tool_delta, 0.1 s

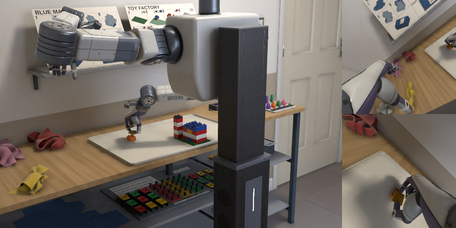R -192 615 1877, 0 100 -1, -67 1 74, 16, tips 17 25 107, 17 67 108, 6 45 63, -10 42 56, -22 42 51. L -375 261 1497, 0 100 0, 59 0 -81, 96, tips 15 12 123, 21 -106 124, 4 -106 125, -13 -107 122, -28 -104 102. Base. Camera 658, -1 27 96, 100 3 0

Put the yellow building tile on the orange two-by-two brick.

R499521505499499510485t500506497i501493497m500500500r500501500l501499500 L500500500 B500500500
